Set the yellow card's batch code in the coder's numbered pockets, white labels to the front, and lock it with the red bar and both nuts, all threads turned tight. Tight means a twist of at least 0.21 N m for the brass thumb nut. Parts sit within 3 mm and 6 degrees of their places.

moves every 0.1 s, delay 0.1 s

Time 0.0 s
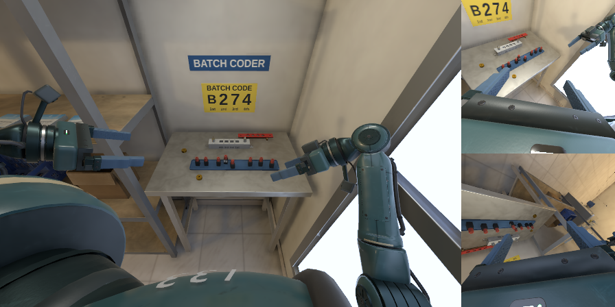C541 R536591333429567522442463427110e569596260 L444563325570549552560497420110e395596255 E525541

hold
B500501502
B501505507
B502510514
B504516521
B505521528
B505525534
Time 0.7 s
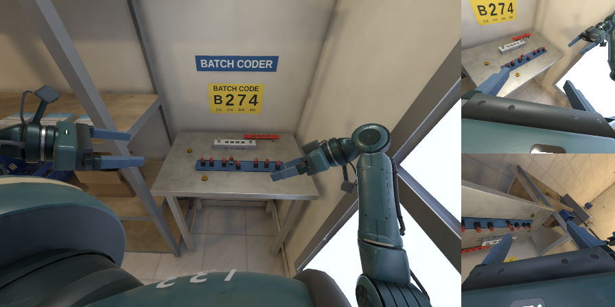C540 R531590338429567520444463425110e564596267 L440562328569549553562497422110e391595255 E525541

B505529539
B506533544
B507535547
B507537550
B507538552
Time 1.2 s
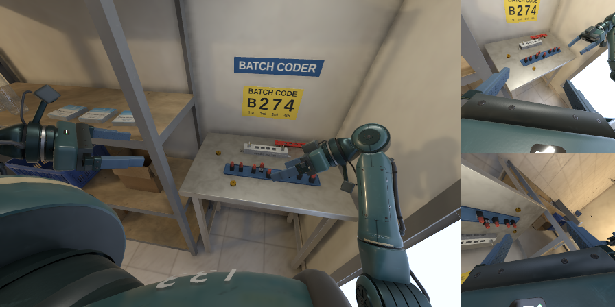C541 R529589336429567520445463425110e561595266 L437561325569549554563497422110e388594252 E525541

B507539553
B507538552
B506537550
B506535548
B506533545
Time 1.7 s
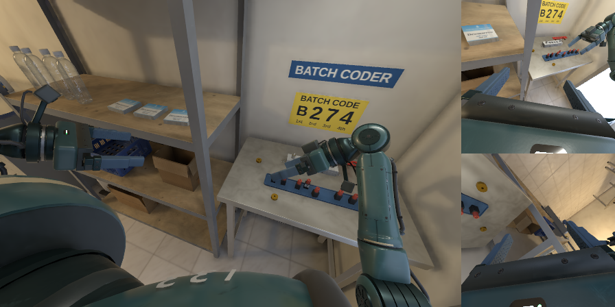C541 R529589334429567520444463426110e563595262 L437561324569549553562497422110e390594252 E525541

B506530540
B505526535
B504522530
B504517523
B503512516
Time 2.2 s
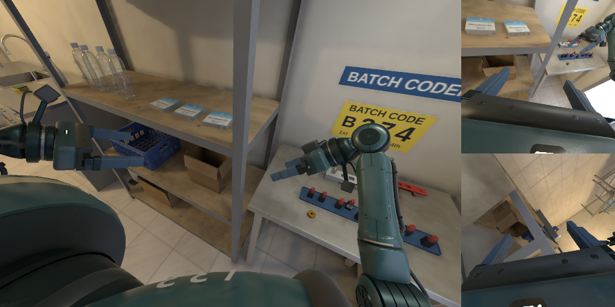C540 R530585334429567521443463427110e563591262 L439557326570549552561497421110e389590255 E525541

B502506509
hold
hold
hold
hold
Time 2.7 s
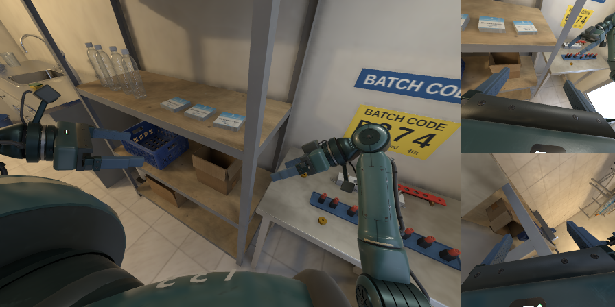C541 R536593333429567522443463427110e568599260 L444565325570549552560497420110e395598254 E525541

hold
R503501493504498500500
R508503485510496500500
R517506474517492499500e524518467
R525508464522487498500e542518455
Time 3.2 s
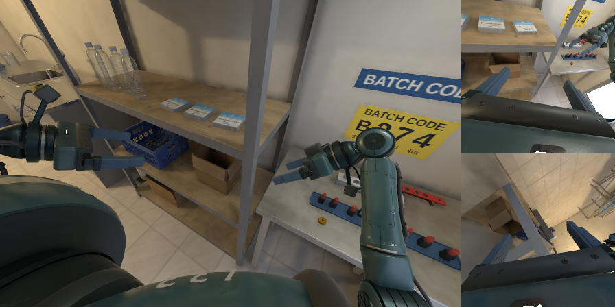C541 R538594329428565525446471421110e572603253 L444565325570549552560497420110e395598254 E525541

R536509458526484496500e553513444
R545509456528483494500e547508441
R550508456528483491500
R552507457528483487500
R553506457528484483500
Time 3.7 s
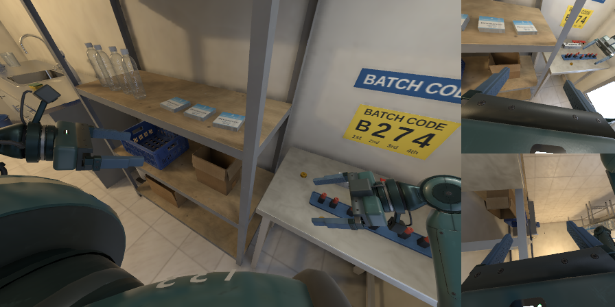C541 R559598307427559535470518406110e593607224 L444565325570549552560497420110e395598254 E525541

R554506457527484480500
R553506456525483476500e516491449
R553507456523483473500e512489450
R552508457520484470500e513483448
R551509457516484467500e515474444
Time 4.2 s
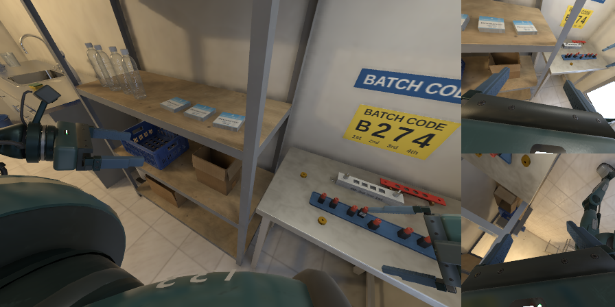C541 R584601287439567543510560421110e601604201 L444565325570549552560497420110e395598254 E525541

R552512457510485464500
R553516458504488462500
R554521457497493461500
R555523456491498462500
R551521457488502466500
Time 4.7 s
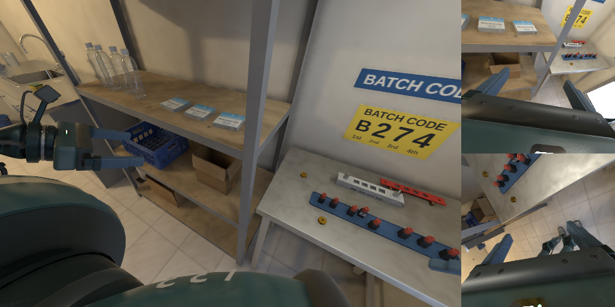C541 R613609262485590542567540438110e602591172 L444565325570549552560497420110e395598254 E525541

R544517462488506471500
R533512471490506479500
R521507480493505486500
R511503490496503493500
hold
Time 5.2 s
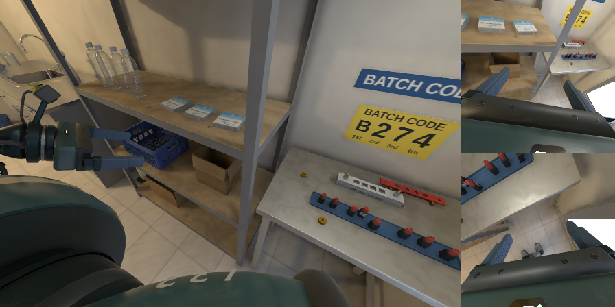C541 R631615247524593526571501430110e598588164 L444565325570549552560497420110e395598254 E525541

hold
hold
B502499504
B507496515
B515493532
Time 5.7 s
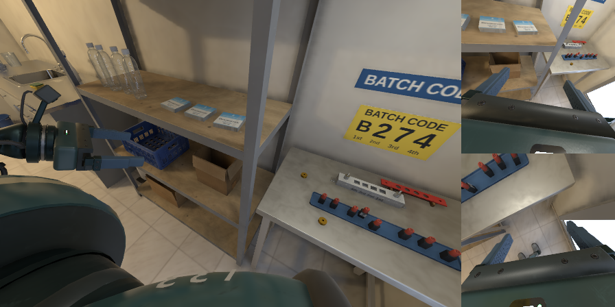C541 R632615249525593526572500431110e600587166 L443565325569549553562497421110e395598254 E525541

B523490548
B529488560
B533486568
B535485572
B534486570
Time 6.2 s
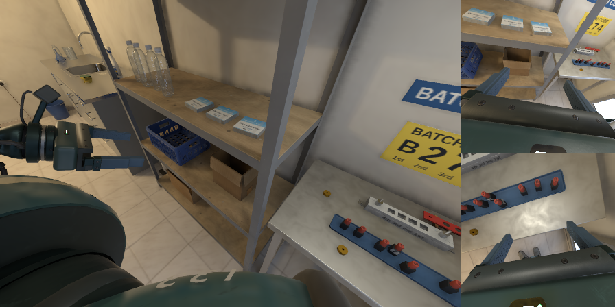C541 R635615255524593526574500433110e607587171 L445564325568549555564497423110e399597252 E525541

B531487564
B526489554
R499499499 B519492541
B511495524
hold
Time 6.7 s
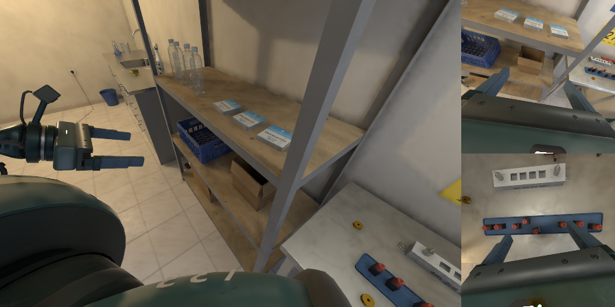C541 R633613253524594525572500431110e602585169 L444562328569549553562497422110e396595256 E525541

hold
hold
hold
hold
hold
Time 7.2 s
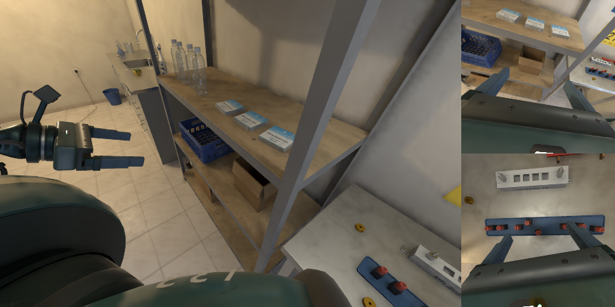C541 R633613250525593525571500430110e601585167 L445562328570549552561497421110e396595257 E525541

hold
E496500
E479500
E450499
E416498
E385497
E362497
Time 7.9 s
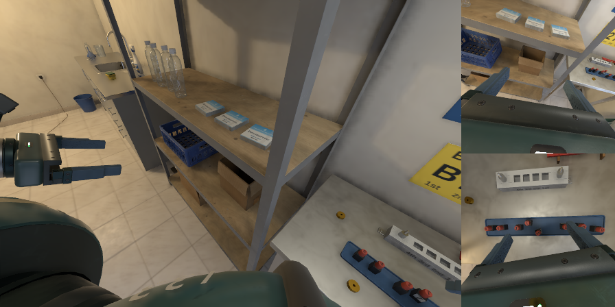C541 R628613258522594528578500438110e604585173 L433563317564549559569497427110e392596241 E512540

E348496
E345496
E353496
E372497
E400498
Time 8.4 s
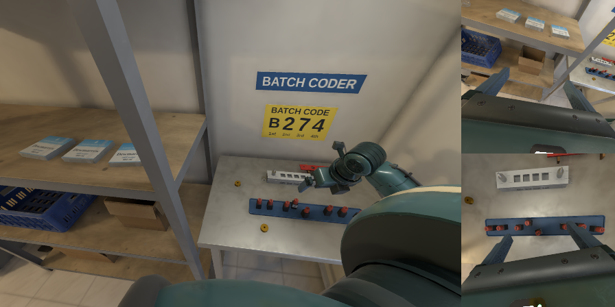C539 R573614341497594535600500508110e614586262 L391564251507549587600497494110e412597168 E472539

E436499
hold
hold
hold
hold
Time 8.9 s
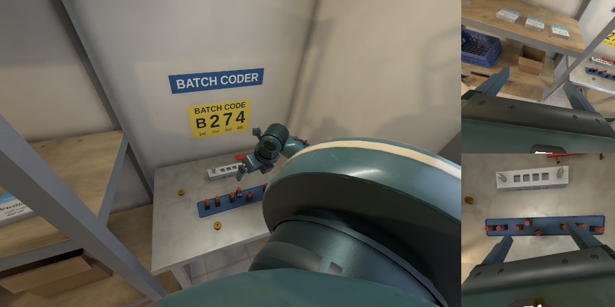C539 R520615361483593531588500548110e590587306 L390564205471549582594497535110e444597137 E451539

hold
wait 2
B504500507
B513498522
B522497536
B525497540
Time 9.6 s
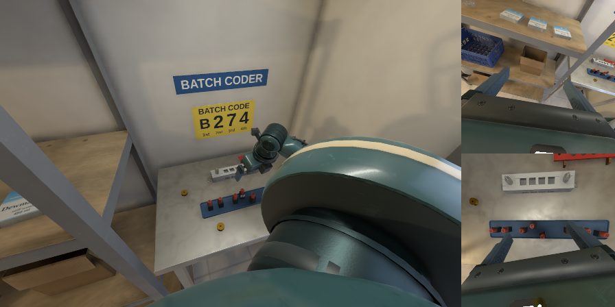C539 R513615364482593531586500551110e584587312 L389564203468549581592497538110e445598138 E451539

B519498530
hold
hold
hold
hold
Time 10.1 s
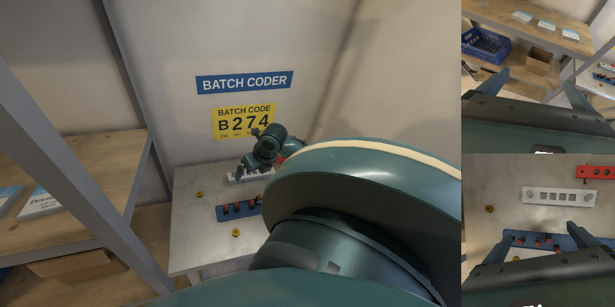C538 R520612361483594531587500549110e590584307 L392562202470549582593497536110e447595136 E451539

hold
hold
hold
R504503497500496500460
R508506494499491500460
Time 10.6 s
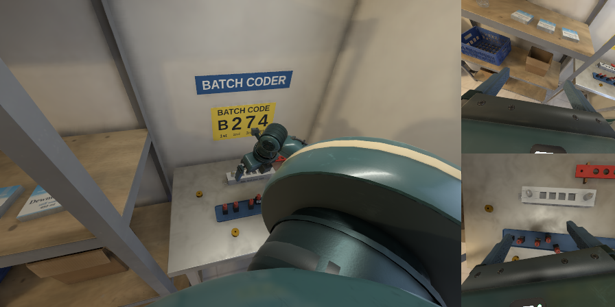C538 R520613361482594531586500551106e590584306 L392562202470549581593497536110e447595136 E451539

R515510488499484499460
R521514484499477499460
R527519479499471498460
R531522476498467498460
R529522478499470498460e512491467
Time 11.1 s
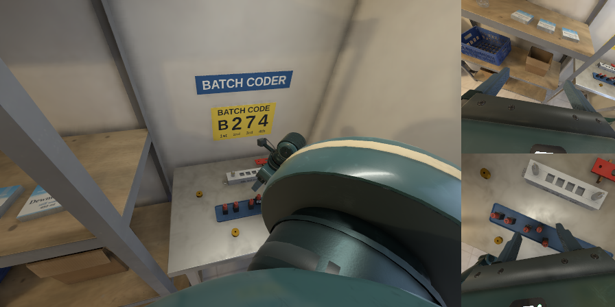C538 R531621351473595518557500582061e599581289 L392562202470549581593497536110e447595136 E451539

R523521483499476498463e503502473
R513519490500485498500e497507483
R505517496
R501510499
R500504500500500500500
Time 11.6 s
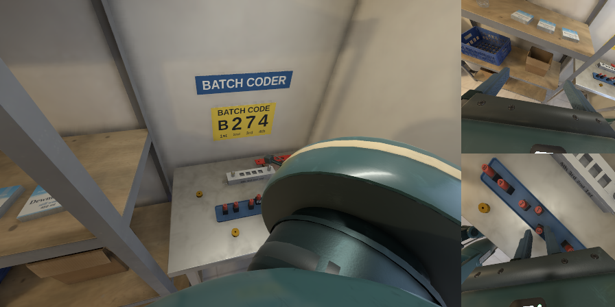C538 R538630347472595511536500593024e599583281 L392562202470549581593497536110e447595136 E451539

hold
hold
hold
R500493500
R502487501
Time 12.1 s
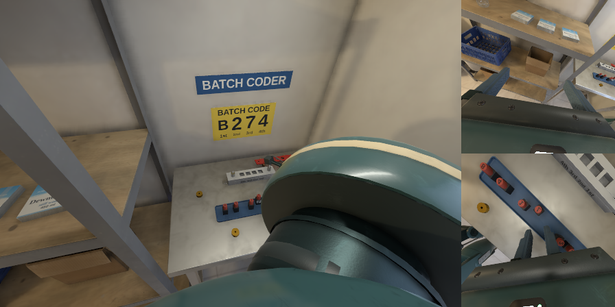C538 R538630347472595511536500593024e599583281 L392562202470549581593497536110e447595136 E451539

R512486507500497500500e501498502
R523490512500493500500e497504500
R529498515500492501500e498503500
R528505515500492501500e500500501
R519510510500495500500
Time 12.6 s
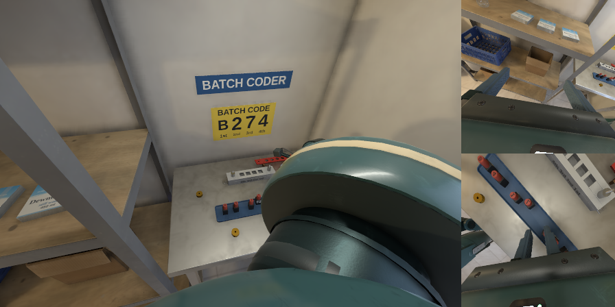C538 R547625352470595508528500596024e599583281 L392562202470549581593497536110e447595136 E451539

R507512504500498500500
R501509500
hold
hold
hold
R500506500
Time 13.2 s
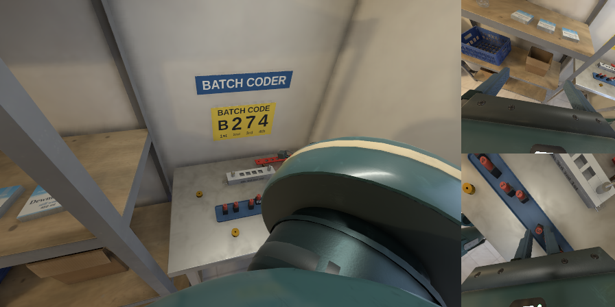C538 R551629353470595507524500597024e599583281 L392562202470549581593497536110e447595136 E451539

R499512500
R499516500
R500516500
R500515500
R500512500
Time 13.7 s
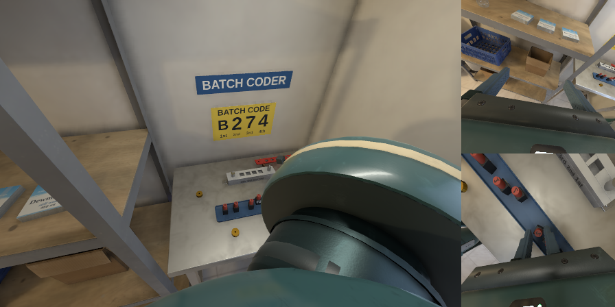C538 R551636353470595507524500597024e598585281 L392562202470549581593497536110e447595136 E451539

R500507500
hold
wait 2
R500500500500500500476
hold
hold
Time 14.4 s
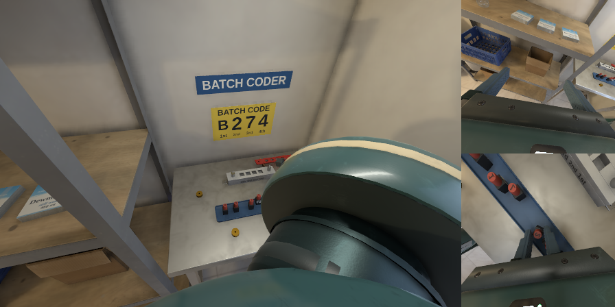C538 R551638353470595507524500597018e597585280 L392562202470549581593497536110e447595136 E451539

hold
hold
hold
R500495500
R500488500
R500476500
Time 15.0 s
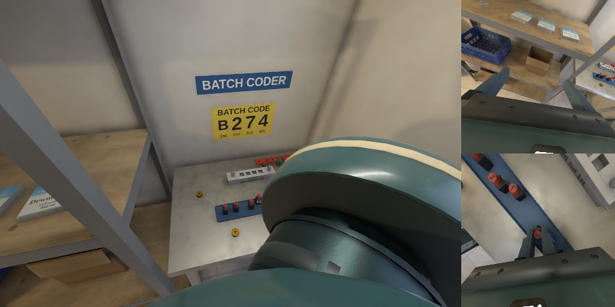C538 R551637353470595508525500597014e597585280 L392562202470549581593497536110e447595136 E451539

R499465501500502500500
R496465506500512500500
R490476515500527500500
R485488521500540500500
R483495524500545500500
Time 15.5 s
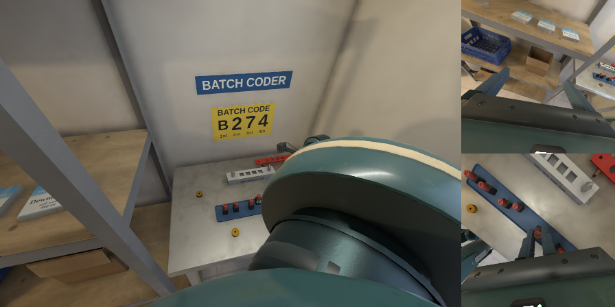C538 R548623358473595515549500587014e598584283 L392562202470549581593497536110e447595136 E451539

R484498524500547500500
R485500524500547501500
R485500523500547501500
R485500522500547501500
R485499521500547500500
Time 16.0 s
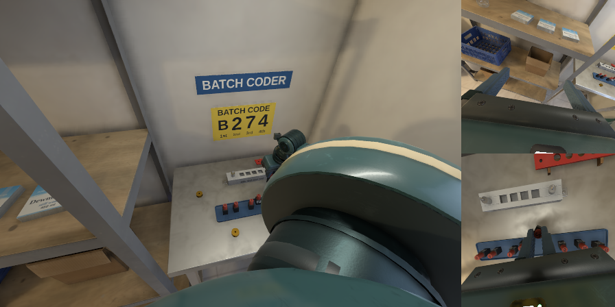C538 R539622371496595531599500514014e585594298 L392562202470549581593497536110e447595136 E451539

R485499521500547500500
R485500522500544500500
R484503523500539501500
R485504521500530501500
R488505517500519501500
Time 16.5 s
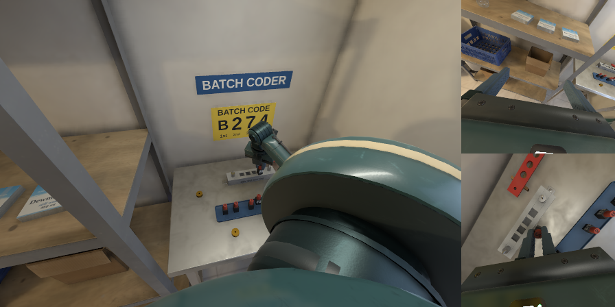C538 R531623382518595525583500444014e566599315 L392562202470549581593497536110e447595136 E451539

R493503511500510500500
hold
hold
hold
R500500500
